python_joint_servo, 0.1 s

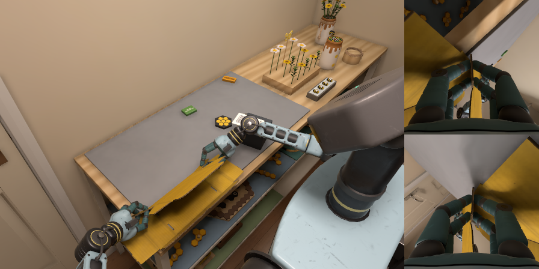R joints 17 40 -24 94 -90 59 -22, 518 -143 44, 30 78 -56, -73 -19 -65, 0, tips 18 -4 131, 19 8 130, -19 6 130, -19 -6 130. L joints 37 56 -56 93 -67 41 -28, 518 147 44, 29 -78 -56, 73 -19 65, 0, tips 19 6 129, 19 -7 130, -19 -5 130, -19 7 131. Torso joints 678. Base. Camera 40 360 846, 51 -52 -69, -72 -70 0
right.servo_j([0.304, 0.700, -0.421, 1.635, -1.578, 1.031, -0.386])
right.gripper.move(0.000)
right.move_thumb(0.018, -0.004, 0.131)
right.move_index(0.019, 0.008, 0.130)
right.move_middle(-0.019, 0.006, 0.130)
right.move_ring(-0.019, -0.006, 0.130)
left.servo_j([0.641, 0.980, -0.977, 1.630, -1.174, 0.723, -0.482])
left.gripper.move(0.000)
left.move_thumb(0.019, 0.006, 0.129)
left.move_index(0.019, -0.007, 0.130)
left.move_middle(-0.019, -0.005, 0.130)
left.move_ring(-0.019, 0.007, 0.131)
torso.move(0.678)
base.move(0.000, 0.000, 0.000)

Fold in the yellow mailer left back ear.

right.servo_j([0.386, 0.683, -0.454, 1.556, -1.556, 1.120, -0.214])
right.move_thumb(0.018, 0.022, 0.113)
right.move_index(0.019, -0.035, 0.092)
right.move_middle(-0.019, -0.033, 0.097)
right.move_ring(-0.019, 0.035, 0.090)
left.servo_j([0.712, 0.943, -1.005, 1.553, -1.150, 0.831, -0.310])
left.move_thumb(0.019, -0.021, 0.110)
left.move_index(0.019, 0.033, 0.095)
left.move_middle(-0.019, 0.034, 0.095)
left.move_ring(-0.019, -0.036, 0.092)
